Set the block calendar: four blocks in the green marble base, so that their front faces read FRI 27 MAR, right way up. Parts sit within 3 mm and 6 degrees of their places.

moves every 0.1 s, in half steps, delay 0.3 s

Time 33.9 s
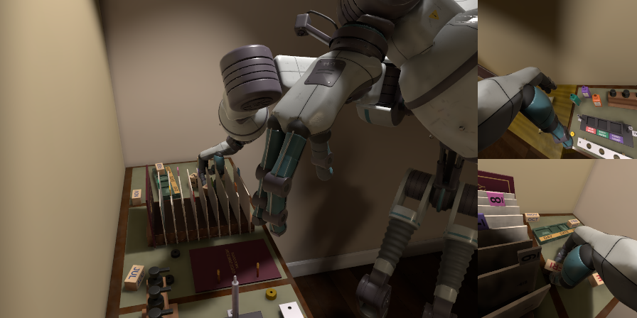C525 R477649526487597478414500550013t521533653i523578655m509554585e509538435 L520553345499600501563500578119t521514652i530370654m506370654e626564333

R517494511498436501500e460538560
R519496510497436499500m500501498
R519498510497436499500
R518500508497436499500e470500567
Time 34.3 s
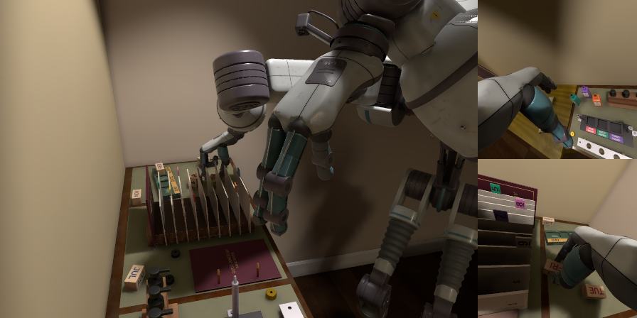C525 R481644528496597475401500516013t521533653i523578655m509554581e503542444 L520553345499600501563500578119t521514652i530370654m506370654e626564333

R516500509498438501500e470450580
R516498509498438501500e475430586
R519498510498436501500e482442573 Le498500501
R517498506497436499500e488454560 Le500500500
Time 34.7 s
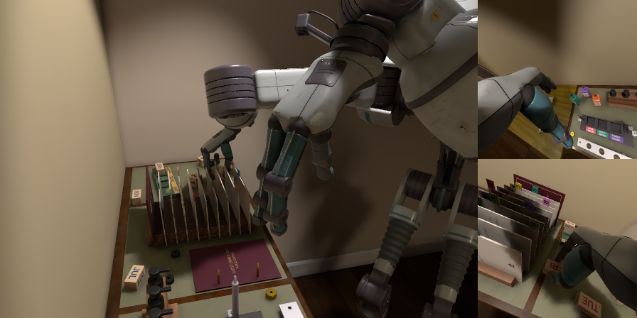C525 R485643530508597476404501472014t521533653i523578655m509555579e497548454 L520553345499600501563500578119t521514652i530370654m506370654e626564333

R517500506499436498500e492458554
R517502504499436498500e495478532
R519506506500436500500e497488520
R518512504500438500500e499488513
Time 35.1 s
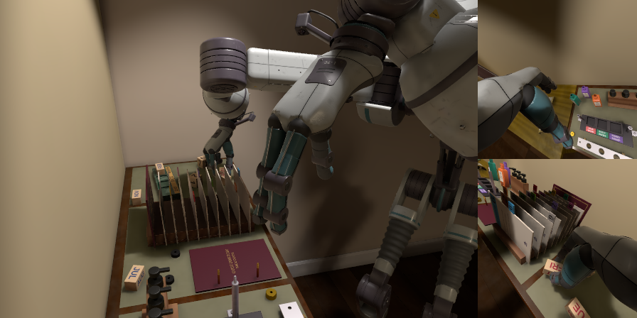C525 R490643531517597480425500434014t521533653i523578655m509555579e493537469 L521553345499600501563500578119t521514652i530370654m506370654e626565333

R516524503500446500500e497502510
R513534500499456498500
R508540499499474498500
R504536499
